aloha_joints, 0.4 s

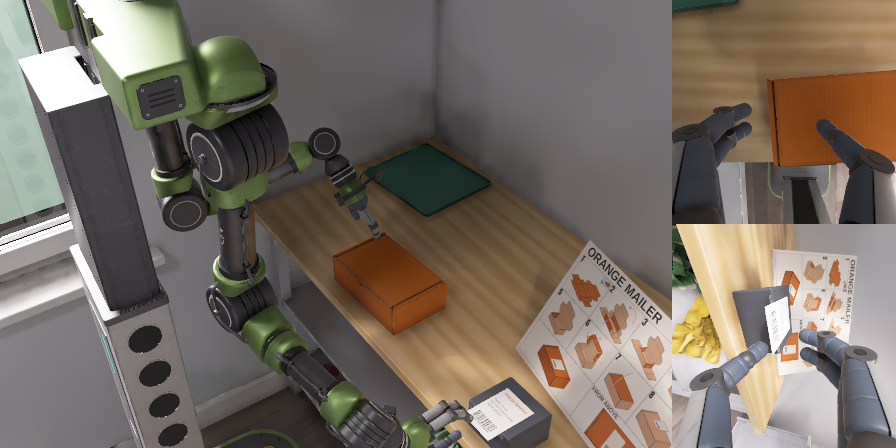R joints 77 -17 101 34 -79 -84, 335 -473 110, 96 3 -28, 28 1 96, 34, tips 0 -27 145, 12 25 147, -12 25 147. L joints -9 -5 112 35 -86 91, 487 100 155, 34 3 -94, -8 -99 -6, 71, tips 0 45 146, 12 -43 147, -12 -43 146. Torso joints 742. Base. Camera -259 -1206 1296, 36 71 -60, 87 -49 -6
[-0.166, -0.095, 1.960, 0.614, -1.495, 1.590, 0.57, 0.000, 0.045, 0.146, 0.012, -0.043, 0.147, -0.012, -0.043, 0.146, 1.345, -0.293, 1.758, 0.591, -1.373, -1.465, 0.27, 0.000, -0.027, 0.145, 0.012, 0.025, 0.147, -0.012, 0.025, 0.147, 0.742, 0.000, 0.000, 0.000]

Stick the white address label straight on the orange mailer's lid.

[-0.167, -0.095, 1.961, 0.614, -1.496, 1.591, 0.49, 0.000, 0.040, 0.146, 0.012, -0.038, 0.147, -0.012, -0.038, 0.146, 1.336, -0.265, 1.617, 0.709, -1.271, -1.554, 0.19, 0.000, -0.022, 0.145, 0.012, 0.020, 0.147, -0.012, 0.020, 0.147, 0.742, 0.000, 0.000, 0.000]
